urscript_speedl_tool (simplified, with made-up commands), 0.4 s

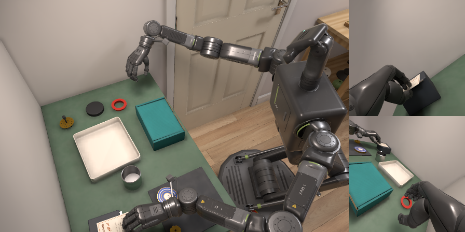R -142 855 918, 1 98 -19, -65 -14 -75, 49, tips 15 15 124, 21 78 125, 4 79 125, -13 80 121, -28 82 109. L -140 935 271, -70 67 -26, 63 75 23, 6, tips 15 -35 125, 21 -56 126, 4 -57 126, -13 -53 122, -27 -53 110. Base. Camera 1817, 2 78 62, 100 -2 0

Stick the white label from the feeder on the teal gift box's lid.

right: speedl(in_tool([-0.001, 0.001, 0.001, 0.00, 0.00, 0.00]), a=5)
right: rq_move(125)
right: set_thumb([0.000, 0.000, 0.000])
right: set_index([0.000, 0.000, 0.000])
right: set_middle([0.000, 0.000, 0.000])
right: set_ring([0.000, 0.000, 0.000])
right: set_little([0.000, 0.000, 0.000])
left: speedl(in_tool([0.000, -0.020, -0.030, 0.00, 0.00, 0.00]), a=5)
left: rq_move(255)
left: set_thumb([0.003, -0.013, -0.005])
left: set_index([-0.002, 0.011, -0.004])
left: set_middle([0.000, 0.007, -0.002])
left: set_ring([0.000, 0.002, -0.002])
left: set_little([0.000, 0.004, 0.000])
set_base([0.000, 0.000, 0.000])
